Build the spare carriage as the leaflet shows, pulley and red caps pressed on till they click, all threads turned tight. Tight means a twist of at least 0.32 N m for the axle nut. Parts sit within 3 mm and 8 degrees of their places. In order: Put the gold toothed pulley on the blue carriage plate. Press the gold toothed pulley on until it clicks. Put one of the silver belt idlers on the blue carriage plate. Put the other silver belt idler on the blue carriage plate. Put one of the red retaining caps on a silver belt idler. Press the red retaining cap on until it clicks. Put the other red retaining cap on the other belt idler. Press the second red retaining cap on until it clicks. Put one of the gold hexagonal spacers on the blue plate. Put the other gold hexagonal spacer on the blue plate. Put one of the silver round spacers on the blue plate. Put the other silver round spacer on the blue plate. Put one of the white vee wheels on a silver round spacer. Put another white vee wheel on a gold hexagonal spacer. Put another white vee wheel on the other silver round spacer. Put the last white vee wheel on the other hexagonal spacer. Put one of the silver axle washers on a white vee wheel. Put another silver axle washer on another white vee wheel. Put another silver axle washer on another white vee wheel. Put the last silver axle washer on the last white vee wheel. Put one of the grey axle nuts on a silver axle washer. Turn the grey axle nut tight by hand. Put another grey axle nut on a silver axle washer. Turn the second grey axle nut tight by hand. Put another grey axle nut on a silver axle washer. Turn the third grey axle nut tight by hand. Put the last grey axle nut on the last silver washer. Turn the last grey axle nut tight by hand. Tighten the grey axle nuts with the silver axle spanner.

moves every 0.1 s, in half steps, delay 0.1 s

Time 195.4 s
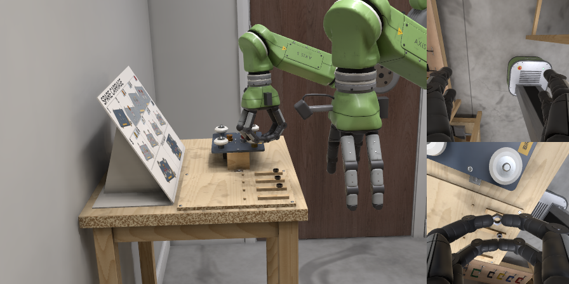C518 R527610586503600492590501543008t518488630i518512631m482506628r482494628e599569589 L550586450500600500501500600126t518574647i518426647m482426647r482574647e614550484

R502496574502420500500
R502498556500440500500
R501498532500464502500
R501498514502484502500
hold
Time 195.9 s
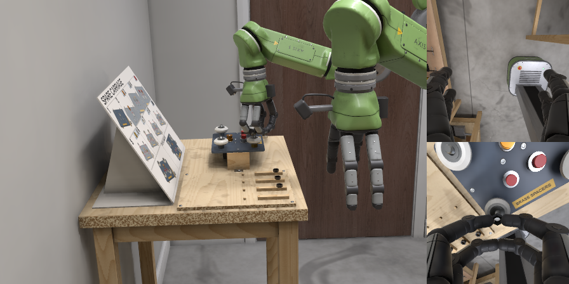C518 R527610600507600494556501583008t518488630i518512631m482506628r482494628e597563594 L550586450500600500501500600126t518574647i518426647m482426647r482574647e614550484

hold
hold
hold
R502502500
R500506500
R500508500
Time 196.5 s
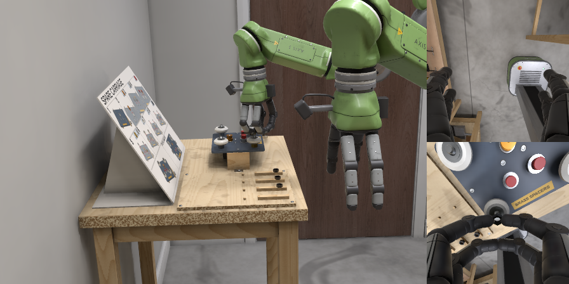C518 R527610601507600495554500584008t518488630i518512631m482506628r482494628e597563594 L550586450500600500501500600126t518574647i518426647m482426647r482574647e614550484

R502508500
R504506500502500504500
R502504500505504508500
R500502498507522509500
R497502494507542509500
